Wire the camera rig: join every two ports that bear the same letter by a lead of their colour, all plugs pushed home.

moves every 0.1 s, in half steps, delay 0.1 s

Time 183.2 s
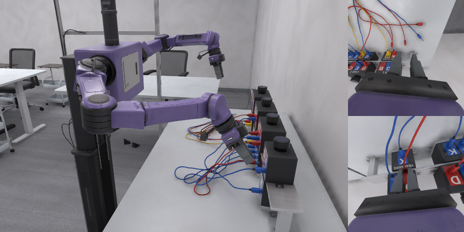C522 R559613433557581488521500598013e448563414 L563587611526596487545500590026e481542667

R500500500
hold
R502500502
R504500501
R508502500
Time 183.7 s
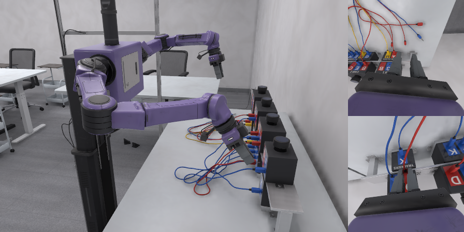C522 R560613433557581488521500598013e448564414 L563587611526596487545500590026e481542667

R512502499
R514500499
R516500497
R514500497
R514500497
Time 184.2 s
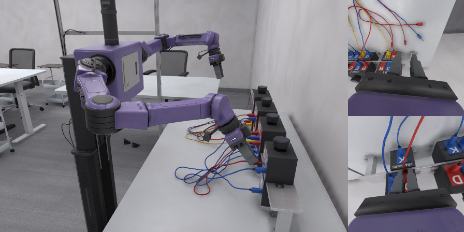C522 R562613433557582488521500598013e451564415 L563587611526596487545500590026e481542667

R516500497
R518500496
R520500496
R522502495
R522502497
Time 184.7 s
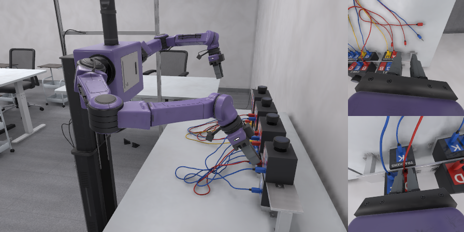C522 R564613432556582488521500598013e453564416 L563586611526596487545500590026e481542667

R526502497
R530502496
R532502495 L506504501
R530502496
R535502492
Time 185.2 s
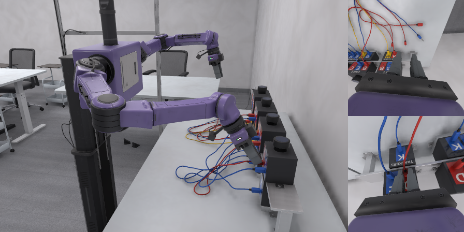C522 R565613432555582488521500598013e455564417 L562586611526596487545500589026e481542667

R539502492
R510506498500500500500 B500500500
R510504498499500496500
hold
hold
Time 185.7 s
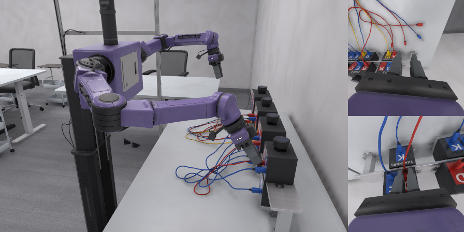C522 R565613432555583488521500598013e455564417 L563586611526596487545500589026e480542667

hold
hold
R506500501501500496500
R500500502
R498500502
